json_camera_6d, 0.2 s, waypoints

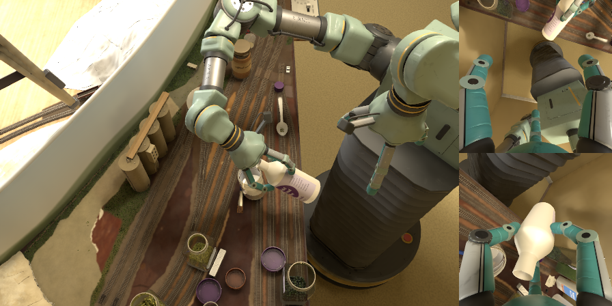R 122 48 1010, 73 50 47, 5 64 -77, 59, tips 0 -36 146, 30 18 146, -36 19 146. L 275 -7 759, 3 47 88, -69 -63 37, 142, tips 0 82 147, 71 -41 147, -71 -41 147. Camera 2031, -3 -48 -88
{"right": {"position": [0.122, 0.048, 1.010], "rotation": [0.686, -0.582, -0.437, 0.054, 0.640, -0.766], "gripper": 0.059, "thumb": [0.000, -0.036, 0.146], "index": [0.030, 0.018, 0.146], "middle": [-0.036, 0.019, 0.146]}, "left": {"position": [0.275, -0.007, 0.759], "rotation": [-0.725, 0.618, -0.304, -0.688, -0.627, 0.366], "gripper": 0.142, "thumb": [0.000, 0.082, 0.147], "index": [0.071, -0.041, 0.147], "middle": [-0.071, -0.041, 0.147]}}

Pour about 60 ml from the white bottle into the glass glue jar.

{"right": {"position": [0.117, 0.059, 1.012], "rotation": [0.654, -0.539, -0.530, -0.132, 0.609, -0.782], "gripper": 0.044, "thumb": [-0.001, -0.011, 0.137], "index": [0.003, 0.004, 0.134], "middle": [-0.002, 0.000, 0.131]}, "left": {"position": [0.275, -0.007, 0.759], "rotation": [-0.725, 0.617, -0.305, -0.688, -0.628, 0.365], "gripper": 0.142, "thumb": [0.000, 0.082, 0.147], "index": [0.071, -0.041, 0.147], "middle": [-0.071, -0.041, 0.147]}}
